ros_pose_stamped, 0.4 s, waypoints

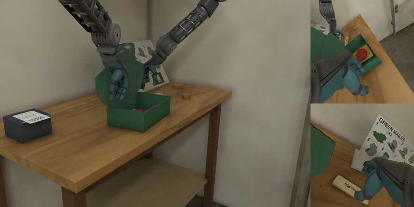R 172 -276 93, 0 -1 -100, 98 -20 0, 56, tips 15 11 124, 21 82 126, 4 82 125, -12 82 122. L -8 165 147, 3 25 -97, -22 95 24, 45, tips 14 -16 124, 21 -76 125, 4 -77 126, -13 -77 121. Base. Camera -665 870 419, 55 -78 -30, -82 -57 1
right_pose: {position: {x: 0.1721, y: -0.2763, z: 0.0934}, orientation: {x: 0.776, y: 0.631, z: -0.001, w: 0.003}}
right_gripper: {position: 0.0562}
right_thumb: {thumb_x: 0.0150, thumb_y: 0.0112, thumb_z: 0.1242}
right_index: {index_x: 0.0211, index_y: 0.0823, index_z: 0.1256}
right_middle: {middle_x: 0.0041, middle_y: 0.0825, middle_z: 0.1251}
right_ring: {ring_x: -0.0123, ring_y: 0.0825, ring_z: 0.1218}
left_pose: {position: {x: -0.0082, y: 0.1649, z: 0.1466}, orientation: {x: -0.109, y: 0.986, z: 0.123, w: 0.030}}
left_gripper: {position: 0.0454}
left_thumb: {thumb_x: 0.0144, thumb_y: -0.0163, thumb_z: 0.1242}
left_index: {index_x: 0.0209, index_y: -0.0763, index_z: 0.1255}
left_middle: {middle_x: 0.0039, middle_y: -0.0769, middle_z: 0.1256}
left_ring: {ring_x: -0.0126, ring_y: -0.0771, ring_z: 0.1213}
base: {forward: 0.0000, left: 0.0000, turn_left: 0.000}

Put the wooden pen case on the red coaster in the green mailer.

right_pose: {position: {x: 0.1722, y: -0.2768, z: 0.0178}, orientation: {x: 0.775, y: 0.631, z: -0.002, w: 0.003}}
right_thumb: {thumb_x: 0.0149, thumb_y: 0.0119, thumb_z: 0.1242}
right_index: {index_x: 0.0210, index_y: 0.0825, index_z: 0.1256}
right_middle: {middle_x: 0.0041, middle_y: 0.0824, middle_z: 0.1244}
left_pose: {position: {x: -0.0080, y: 0.1649, z: 0.1463}, orientation: {x: -0.109, y: 0.986, z: 0.123, w: 0.030}}
left_gripper: {position: 0.0455}
left_thumb: {thumb_x: 0.0145, thumb_y: -0.0163, thumb_z: 0.1242}
left_index: {index_x: 0.0210, index_y: -0.0771, index_z: 0.1252}
left_middle: {middle_x: 0.0039, middle_y: -0.0771, middle_z: 0.1256}
left_ring: {ring_x: -0.0125, ring_y: -0.0765, ring_z: 0.1218}
base: {forward: 0.0001, left: 0.0000, turn_left: 0.000}
